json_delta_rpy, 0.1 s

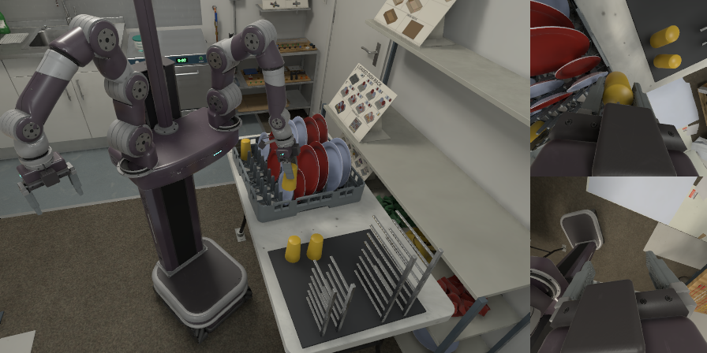R 126 -445 445, 0 0 -100, 0 -100 0, 94. L 348 267 263, 28 10 -96, 41 -91 3, 49. Base. Camera 955 -538 1083, -52 56 -65, 72 70 3

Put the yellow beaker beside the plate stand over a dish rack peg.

{"left": {"position": {"x": -15.2, "y": 18.6, "z": 2.7}, "rotation": {"roll": 0.3, "pitch": 0.4, "yaw": 0.9}, "grip": 0.42}}
